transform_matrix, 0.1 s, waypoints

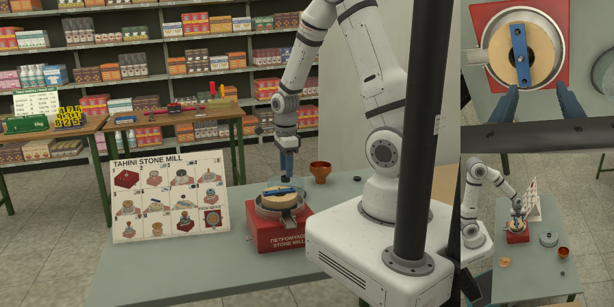R 431 28 220, 0 1 -100, 93 -37 0, 51. Base. Camera -403 692 648, 83 -46 -32, -50 -86 -8
matrix: 0.374 0.928 0.005 0.431 0.928 -0.374 0.007 0.028 0.008 0.002 -1.000 0.220; gripper: 0.051
base: 0.000 0.000 0.000

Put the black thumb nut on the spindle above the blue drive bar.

matrix: 0.373 0.928 0.005 0.444 0.928 -0.373 0.003 -0.019 0.005 0.004 -1.000 0.210
